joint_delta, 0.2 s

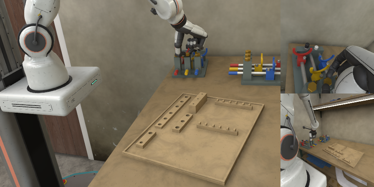R joints -32 24 112 58 27 -81, 501 409 96, -16 11 -98, 60 80 0, 8, tips 25 45 154, 25 86 157, 9 64 89, -14 59 80, -31 59 72. Torso joints 547. Base. Camera 798 -847 541, -36 83 -42, 93 34 -13

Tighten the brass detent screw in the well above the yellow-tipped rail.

R529563397352703353506t500494500i500506499m500498507r500498503l500499502 B500500500
